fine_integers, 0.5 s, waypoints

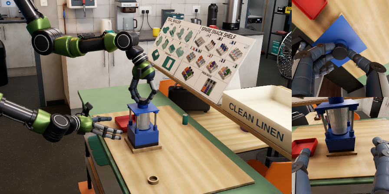R 426 -160 115, 96 0 -27, 0 -100 0, 126, tips 0 -75 146, 12 74 147, -12 74 147. L 551 -159 212, -1 0 -100, 69 -73 0, 22, tips 0 20 144, 12 -19 146, -12 -19 146. Base. Camera 166 -1206 644, 33 87 -35, 94 -35 1
42566,-16012,11542,-25074,84,-18917,12610,0,-7495,14554,1152,7373,14670,-1152,7371,14671,55069,-15927,21237,29187,11575,-119,2204,0,2033,14420,1152,-1911,14561,-1152,-1852,14569,0,0,0

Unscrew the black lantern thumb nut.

42531,-16014,11555,-25079,67,-18932,12610,0,-7483,14560,1152,7360,14675,-1151,7360,14675,54980,-15909,21351,30798,6173,-45,2915,0,2340,14483,1152,-2318,14506,-1151,-2192,14599,-2,-1,-2
